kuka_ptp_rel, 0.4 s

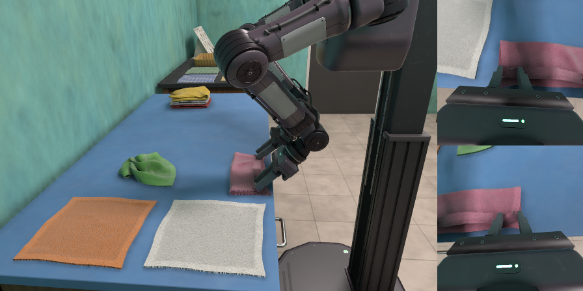R joints 67 11 -148 114 -2 -93 148, 301 -72 788, 76 1 -65, 1 -100 0, 32. L joints 72 17 -148 118 -26 -87 170, 302 127 788, 70 1 -71, 1 -100 -1, 32. Torso joints 786. Base. Camera 306 969 1285, 12 -91 -41, -99 -11 -4

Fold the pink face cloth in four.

R: PTP_REL {A1 0.13, A2 0.15, A3 0.03, A4 0.22, A5 -0.80, A6 -0.04, A7 0.73}
L: PTP_REL {A1 -0.08, A2 0.07, A3 -0.01, A4 0.07, A5 -0.43, A6 -0.31, A7 0.27}
